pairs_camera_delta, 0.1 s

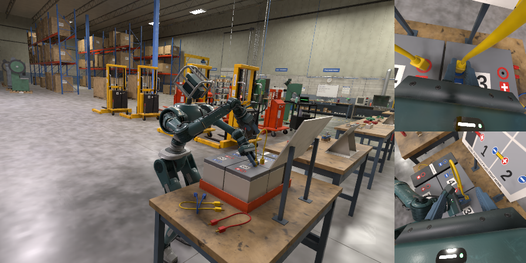R 318 -8 1241, 60 66 45, 41 22 -88, 70. L 346 189 1291, 42 81 -41, -79 10 -61, 19. Base. Camera 665, 7 -97 -22

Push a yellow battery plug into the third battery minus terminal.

R: position x=+2 y=+2 z=-2 rotation rx=+0.2 ry=+0.0 rz=+0.1 | L: position x=-1 y=+8 z=+1 rotation rx=+0.5 ry=+0.0 rz=+0.3 grip=-19 | base forward=+0 left=+0 turn_left=+0.0
